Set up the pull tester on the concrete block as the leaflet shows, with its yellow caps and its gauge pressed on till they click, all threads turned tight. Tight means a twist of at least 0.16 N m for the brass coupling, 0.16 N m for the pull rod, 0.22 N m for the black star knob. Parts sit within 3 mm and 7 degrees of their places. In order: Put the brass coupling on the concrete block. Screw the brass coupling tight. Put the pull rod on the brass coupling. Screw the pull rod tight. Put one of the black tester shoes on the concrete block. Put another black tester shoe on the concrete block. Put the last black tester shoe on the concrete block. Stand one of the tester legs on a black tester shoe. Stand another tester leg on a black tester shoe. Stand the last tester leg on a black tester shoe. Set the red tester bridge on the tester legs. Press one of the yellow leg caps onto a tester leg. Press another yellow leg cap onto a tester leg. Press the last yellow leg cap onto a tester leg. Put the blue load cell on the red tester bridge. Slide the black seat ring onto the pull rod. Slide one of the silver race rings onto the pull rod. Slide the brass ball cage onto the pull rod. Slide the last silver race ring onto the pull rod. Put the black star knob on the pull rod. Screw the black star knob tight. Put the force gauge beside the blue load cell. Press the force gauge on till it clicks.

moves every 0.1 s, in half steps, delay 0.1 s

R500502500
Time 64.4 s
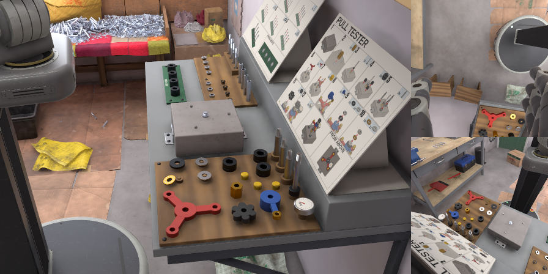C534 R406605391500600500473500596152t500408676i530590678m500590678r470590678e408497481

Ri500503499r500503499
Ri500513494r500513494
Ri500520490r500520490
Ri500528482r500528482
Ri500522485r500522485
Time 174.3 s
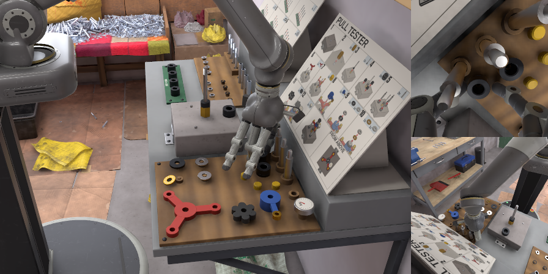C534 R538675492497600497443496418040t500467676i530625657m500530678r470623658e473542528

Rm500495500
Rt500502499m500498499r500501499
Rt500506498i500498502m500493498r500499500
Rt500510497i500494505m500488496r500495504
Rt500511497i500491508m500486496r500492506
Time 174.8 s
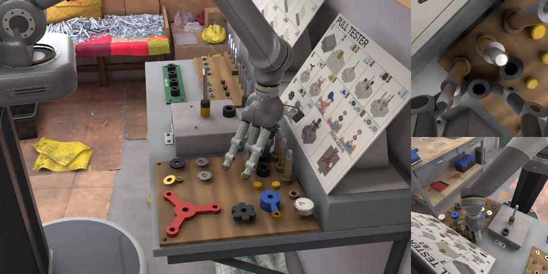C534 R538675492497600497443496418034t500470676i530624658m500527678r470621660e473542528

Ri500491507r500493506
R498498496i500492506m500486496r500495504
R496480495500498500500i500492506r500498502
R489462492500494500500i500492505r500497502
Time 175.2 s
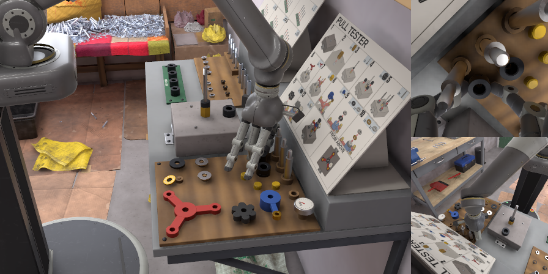C534 R537675492497600497443496418033t500471675i530613666m500527678r470611668e472541528

R462456476502484499500i500492505
R433460457502474499500i500495503r500498501
R418462446500466500500i500494503r500498501
R414462451501464502500
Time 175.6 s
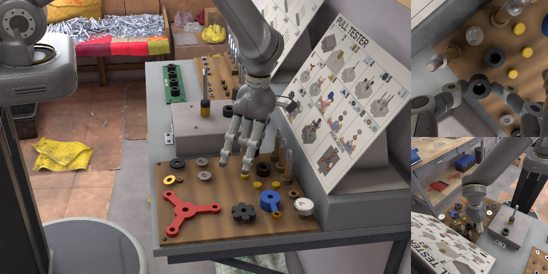C534 R530667488498600497454496411033t500471675i530605671m500527678r470608670e467531524

R412458465501460502500r500496502
R412454483500456500500i500495502r500496502
R419452517501454502500i500495502r500496502
R431454549499452503500i500495502r500496502
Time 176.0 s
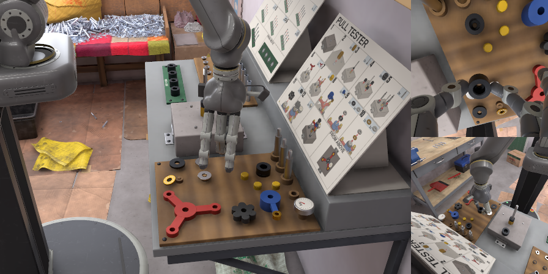C534 R510657480500600496484497401033t500471675i530600674m500527678r470604672e453515517

R450458575499456503500r500496502
R463462589499462503500
R468466591499466503500r500496502
R474474584501468502500
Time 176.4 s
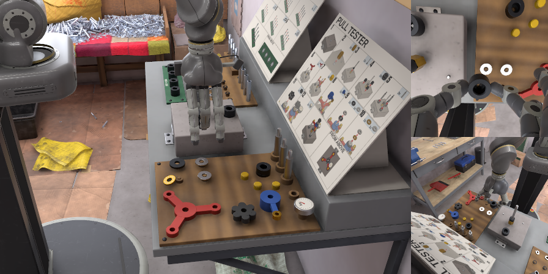C534 R497646498501600495521495402033t500471675i530595676m500527678r470599674e433502521

R482496555501478502500
R490518525501490502500
R497520508
R498508501503500501500
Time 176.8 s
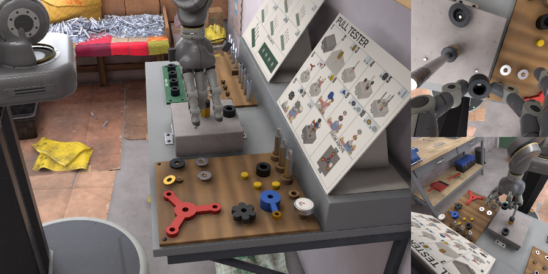C534 R494646508501600495534495406033t500471675i530595676m500527678r470597676e430501523

hold
hold
hold
hold
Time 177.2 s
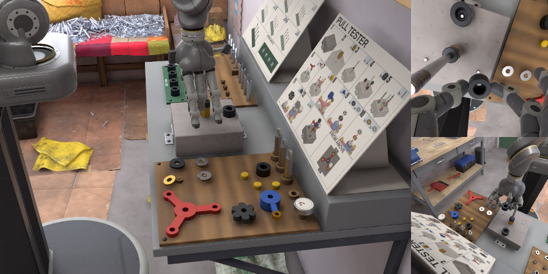C534 R494646509501600496534496406033t500471675i530595676m500527678r470597676e431502523

R499502498
R502502499
hold
hold
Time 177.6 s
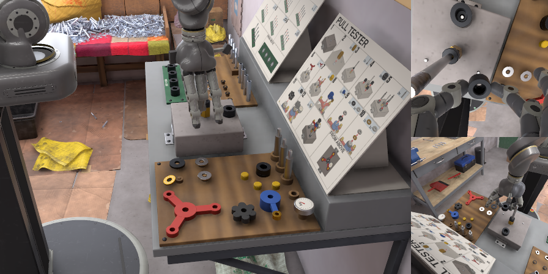C534 R494647509501600496534496406033t500471675i530595676m500527678r470597676e431502523

hold
R498518496
R498536496
R498546496
R496546497499500498500
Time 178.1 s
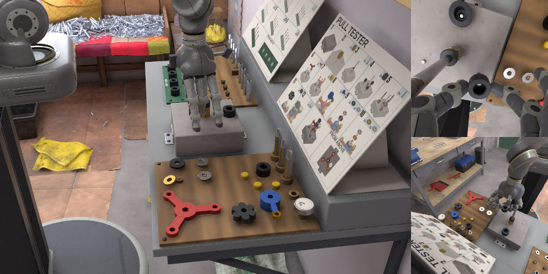C534 R494652509501600496534496406033t500471675i530595676m500527678r470597676e436505524

R496536497
R498522496
R498516496
R498516496
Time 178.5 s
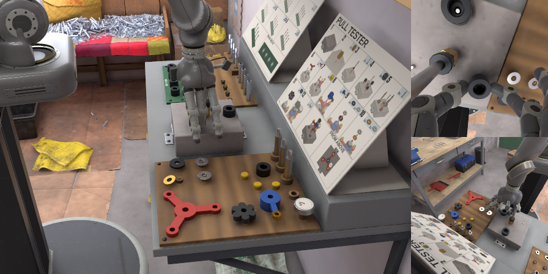C534 R494658509501600496534496406033t500471675i530595676m500527678r470597676e440507525

R497510499
R499504498
hold
hold
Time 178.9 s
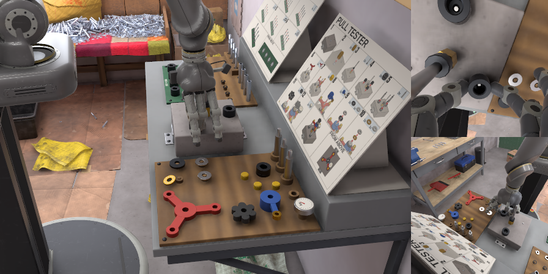C534 R494660509501600496534496406033t500471675i530595676m500527678r470597676e442508525

R498502496500498500500t500507499m500489497r500499500
Rt500502499m500496499
R499502498500500500500t500499500m500501500r500501500
R499500498t500498500m500502500r500501500
R499484498t500497500m500503500
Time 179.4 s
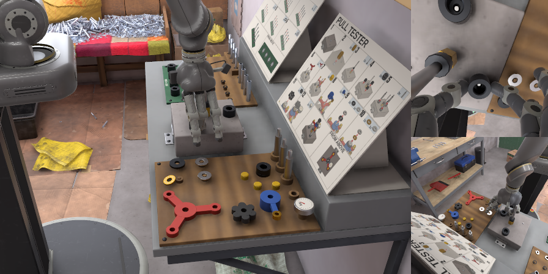C534 R494660509501600496535495406034t500470676i530595676m500528678r470596676e442508525

R499466494500502500500t500496500m500504500
R506454479500512500500t500494500i500514493m500505500r500513492
R515456462500524500500t500496500i500520489r500520487
R529480437501538502500i500522486r500520487
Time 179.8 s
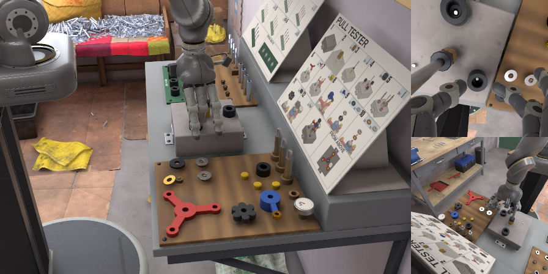C534 R495652506501600495529495404044t500465676i530602673m500533678r470603673e436504524

R540508418501550502500i500515489r500515489
R548522412500556500500i500511491r500510492
R556524419500558500500
R567522432502560499500r500504497
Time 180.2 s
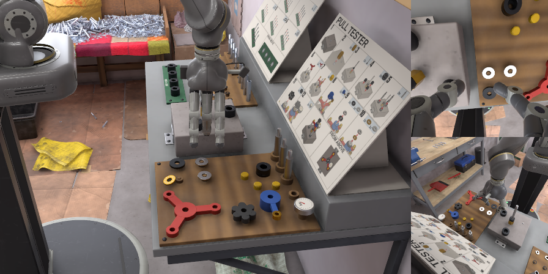C534 R503653491499600496495496400047t500464676i530620661m500534678r470621660e445510522

R581524447499562498500i500502498e565558502
R589524463499560498500e564566509
R591524478499556498500
R591526485499552498500
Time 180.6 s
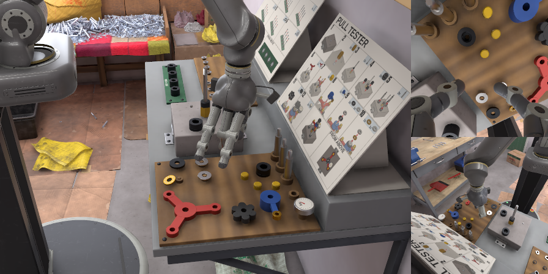C534 R523658479496600497445496417047t500464676i530624657m500534678r470625657e464528522

R581530488501546497500
R548534490500528496500
R517534494498510496500
R501520497
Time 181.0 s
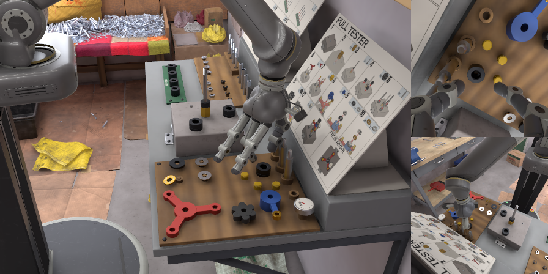C534 R538664477496600498424496435047t500464676i530624657m500534678r470625657e472539522

R499508498
hold
hold
R499502498502500499500
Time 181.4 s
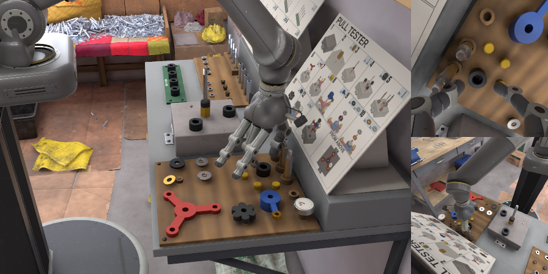C534 R538667477497600497424496436047t500464676i530624657m500534678r470625657e473540522

R499502498
R499510498
R498528501
R500540500
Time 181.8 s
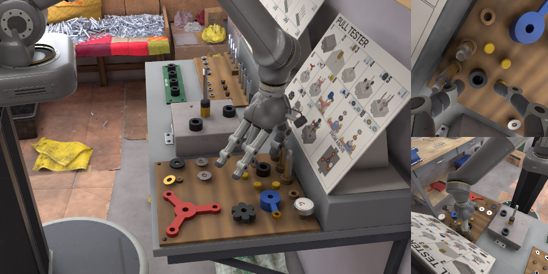C534 R538667477497600498424496436047t500464676i530624657m500534678r470625657e473541521

R501542497
R499530498t500505500m500495500
hold
R502508495500500500500t500503501m500495500
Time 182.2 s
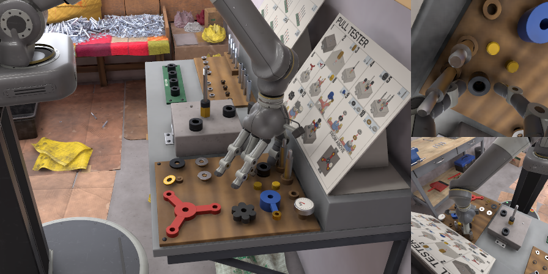C534 R538675478497600498424497435044t500467675i530624657m500534678r470625657e475545521

Rt500503501m500495500
Rt500498501m500495500
Rm500495500
R500502496498500501500t500503499i500499501m500495498
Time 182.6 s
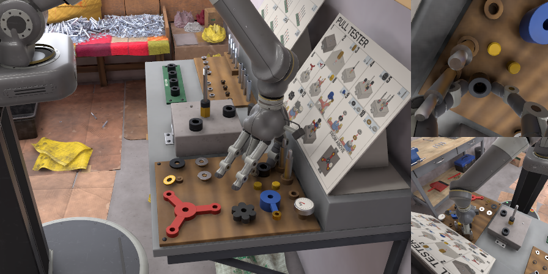C534 R538675478497600498424497435035t500470676i530624657m500528678r470625657e476545521

R502502495t500507498i500495504m500491497r500496503
Rt500511497i500493506m500487495r500492507
Ri500492506r500492507
Ri500492506m500486496r500492506
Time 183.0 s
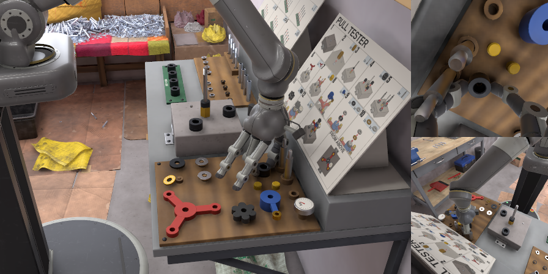C534 R538675478497600498424496435032t500471675i530619661m500527678r470620661e476546521

R500490496i500492506r500492506
R498470496i500492505r500492505
R485448501500498500500i500492505r500492505
R463434507500496500500t500506498i500492505m500491497r500492505
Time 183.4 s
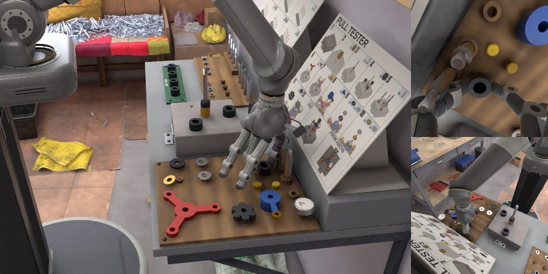C534 R538672478497600498424496435032t500471675i530611667m500527678r470611668e475544521

R440434514500494500500t500507498i500492505m500489497r500492505
R418444518500492500500t500508498i500492504m500488496r500493504
R406450521501490502500t500510498i500492504m500486496
R402452523501490502500i500493504
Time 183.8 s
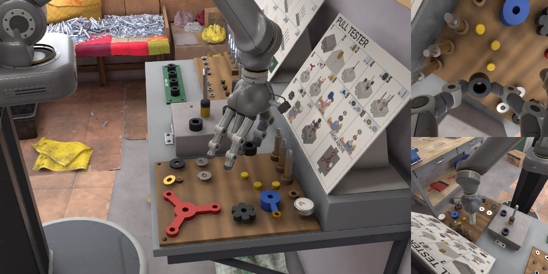C534 R526659481498600497427497431032t500471675i530602673m500527678r470602673e464528525

R405452528501490502500r500498501
R410450535501490502500t500509497r500498501
R418448546501490502500
R429446559500488504500
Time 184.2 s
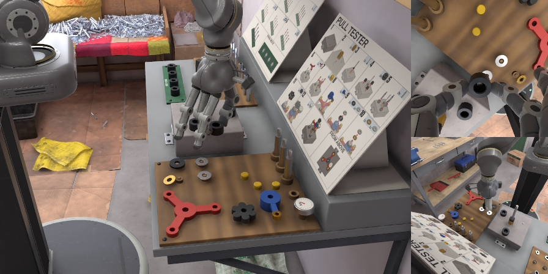C534 R503646489499600497434497425032t500472676i530595676m500527678r470599675e440508528

R441446571500488504500
R457446581499490503500
R471448587499490503500
R485450592501490502500
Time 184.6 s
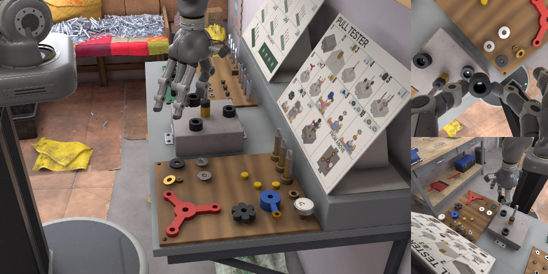C534 R492635503498600497440497420032t500472675i530595677m500527678r470598675e424500529

R494452597501490502500
R497452599501490502500
R498468592501490502500
R498494583501490502500
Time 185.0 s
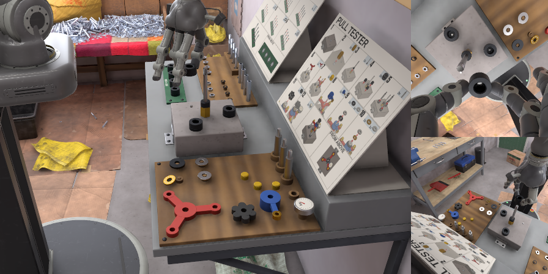C534 R490624525498600497446496416032t500472675i530595677m500527678r470598675e411496527

R498528561
R499560530502496499500
R498578505502498499500
R498580496
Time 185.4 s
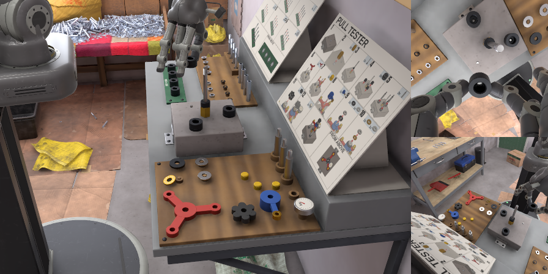C534 R490629539498600496450495413032t500472675i530595677m500527678r470598675e414498535

R499572494
R499558494
R498536496
R498516496
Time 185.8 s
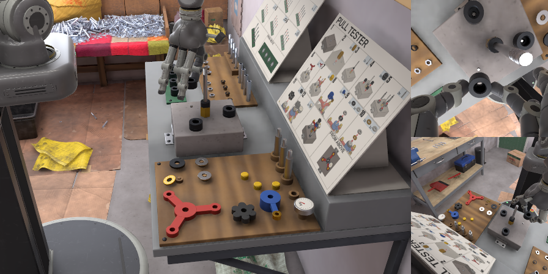C534 R490645539497600496451496413032t500472675i530595677m500527678r470598675e423504543

hold
hold
hold
R498518496
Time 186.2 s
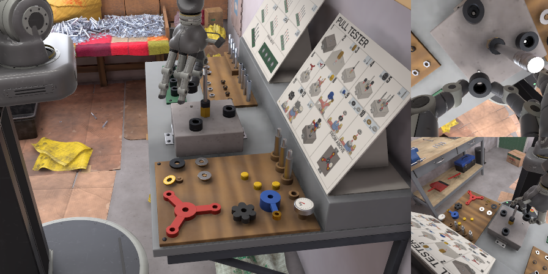C534 R490647539498600497450496413032t500472675i530595677m500527678r470598675e424505543

R498536496
R499544498
R499544498
R498534496499500498500
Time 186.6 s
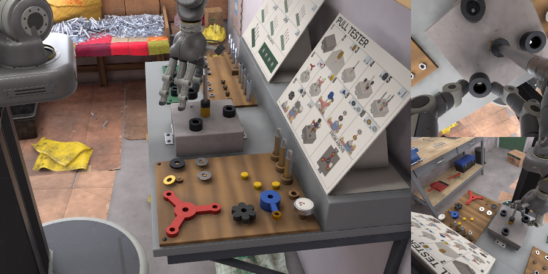C534 R490653539498600497450496413032t500472675i530595677m500527678r470598675e428508546

R498522496
R498516496
R498516496
R498510496
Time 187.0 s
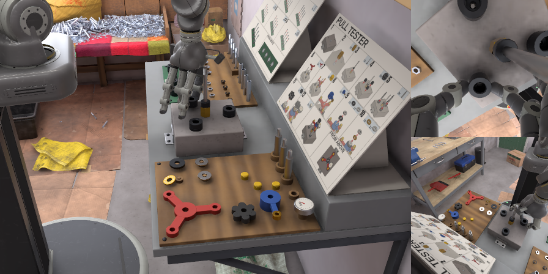C534 R490660539498600496450496413032t500472675i530595677m500527678r470598675e433511548

hold
hold
hold
R499502498t500507498m500489497r500499500
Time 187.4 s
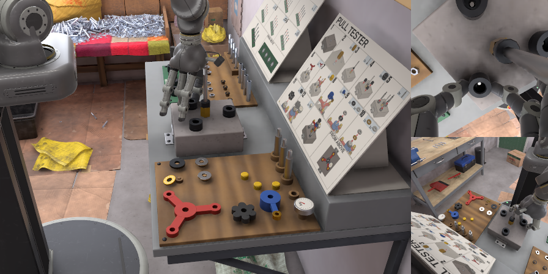C534 R490660539498600496450496413032t500472675i530595677m500527678r470598675e433511548

Rt500502499m500496499
Rt500499500m500501500r500501500
R499498498t500498500m500502500r500501500
R499480498t500497500m500503500
R498458496t500496500m500504500
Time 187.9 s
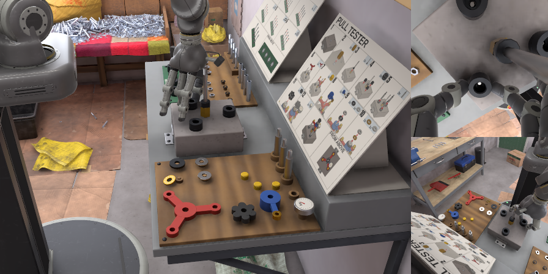C534 R490660539498600496450496413036t500470676i530595677m500529678r470599675e431510548

R496430497t500494500i500515492m500506500r500513492
R499410498i500522487m500504500r500515491
R499398498i500522486r500515490
R498396496i500514490r500513490
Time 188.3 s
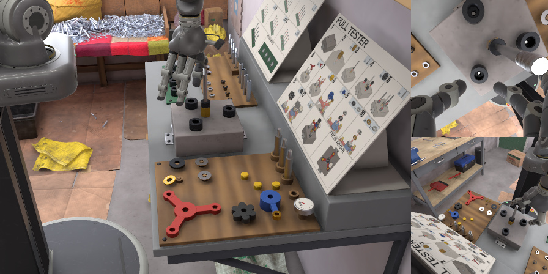C534 R490642539499600497450496413047t500465676i530610668m500535678r470610669e419502540

R499394498i500510492r500512491
R505400496i500507494r500510492
R526422476
R551454458499498503500t500504500m500495500
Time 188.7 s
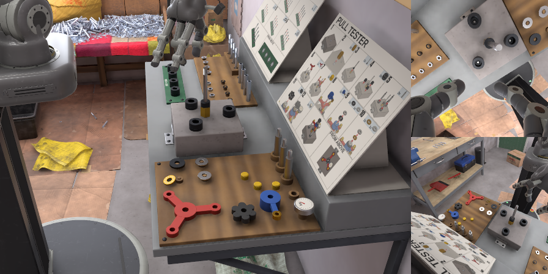C534 R491619538499600497450497413048t500464676i530623659m500535678r470623658e409496529

R570496446t500507500m500493500
R576530441501496502500t500503500i500499501m500495499r500499501
R579542437500496500500t500502500i500501500m500497500r500501499
R579542435499496498500t500504500m500495500
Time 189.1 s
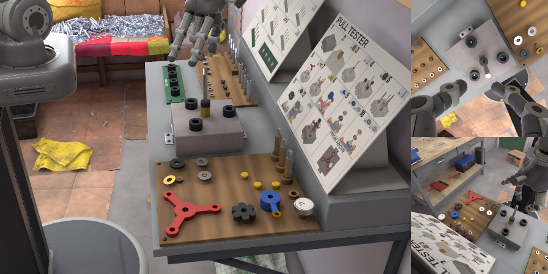C534 R504619528497600497452496412038t500468676i530624657m500529678r470624657e420500535

R577542434r500501499
R577542434501498497500t500504500
R578544436501496497500t500501500m500498499
R579544437t500504499i500499501m500492498r500497503
